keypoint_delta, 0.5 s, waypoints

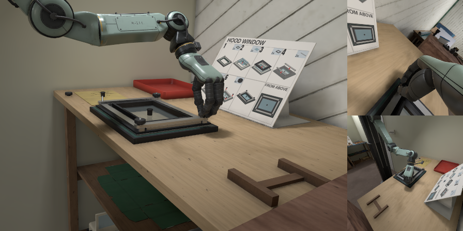R 105 222 911, 1 100 1, 72 0 -70, 15, tips 23 39 148, 27 70 148, 5 76 151, -16 71 146. Base. Camera 283, 1 26 97, 100 -5 0

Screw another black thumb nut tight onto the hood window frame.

R497501497512500489484500505t499518494i500498499m501487495r500500500 B500500500
